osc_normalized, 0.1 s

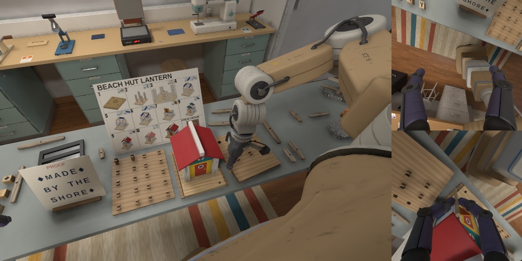R 261 -361 126, 3 2 -100, -37 93 1, 3, tips 0 -11 145, 0 9 147. L 342 222 345, 1 0 -100, 0 -100 0, 126, tips 0 75 146, 0 -74 147. Base. Head -38 48. Camera 59 -49 677, 53 -41 -74, -62 -79 -1

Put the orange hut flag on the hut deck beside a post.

[0.013, 0.064, -0.049, 0.005, -0.004, -0.090, 1.00, 0.000, 0.000, 0.000, 0.000, 0.000, 0.000, 0.002, 0.004, -0.001, 0.000, 0.000, 0.000, -1.00, 0.000, 0.000, 0.000, 0.000, 0.000, 0.000, 0.000, 0.000, 0.000, 0.000, 0.000]
